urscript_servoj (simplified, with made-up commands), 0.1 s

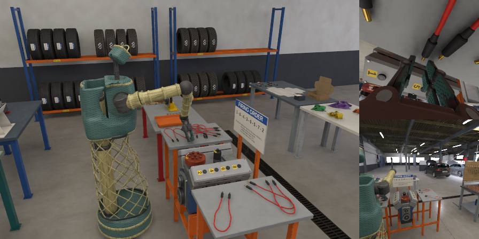R joints 107 13 38 106 -95 -76 -12, 669 -149 38, 11 -60 -79, 98 19 0, 28. Torso joints 823. Base. Camera -35 -2282 1128, 25 90 -37, 96 -27 -1
servoj([1.8605, 0.2194, 0.6562, 1.8556, -1.6614, -1.3285, -0.2074])
rq_move(190)
set_torso([0.823])
set_base([0.000, 0.000, 0.0000])

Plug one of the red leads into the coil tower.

servoj([1.8495, 0.2213, 0.6527, 1.8643, -1.6774, -1.3262, -0.1902])
set_base([0.000, 0.000, 0.0001])
